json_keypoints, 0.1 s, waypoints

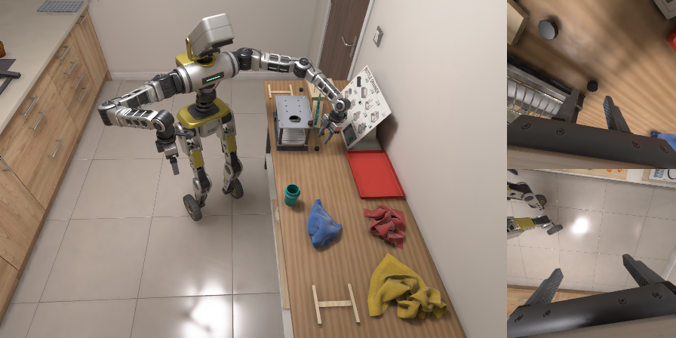R 420 -371 282, 0 0 -100, 97 -23 0, 110. L 515 406 75, -6 -34 -94, 99 -16 0, 46. Base. Camera 1291 -622 1238, -52 39 -76, 57 82 3
{"right": {"points": [419.8, -370.8, 402.4, 356.4, -356.1, 282.4, 483.1, -385.5, 282.4]}, "left": {"points": [521.5, 446.7, 188.1, 547.2, 400.8, 75.3, 482.1, 411.4, 75.4]}, "base": [0.0, 0.0, 0.000]}

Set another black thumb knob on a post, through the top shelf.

{"right": {"points": [420.0, -370.6, 402.4, 356.7, -355.5, 282.5, 483.1, -386.1, 282.4]}, "left": {"points": [521.3, 434.3, 156.0, 547.2, 388.6, 43.1, 482.0, 399.1, 43.3]}}
